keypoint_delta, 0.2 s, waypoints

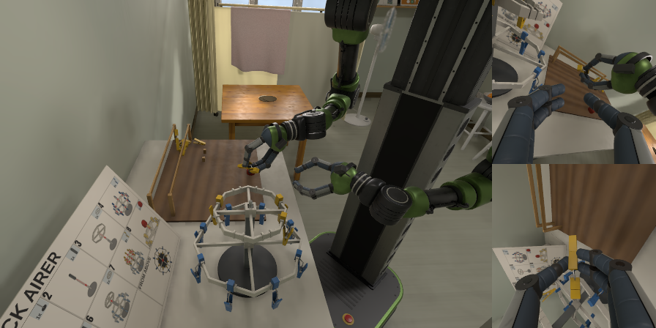R 23 494 681, -67 69 -26, 66 72 21, 5, tips 0 -11 145, 12 12 146, -12 12 146. L 165 479 604, -92 26 30, 13 -51 85, 28, tips 0 23 146, 12 -21 147, -12 -22 147. Base. Camera 662, 2 58 81, 100 -3 0

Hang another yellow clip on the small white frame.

R557509491504476457488472462t500507497i500495498m500493497 L500500500500497504499502497i500500500m500500500 B500500500
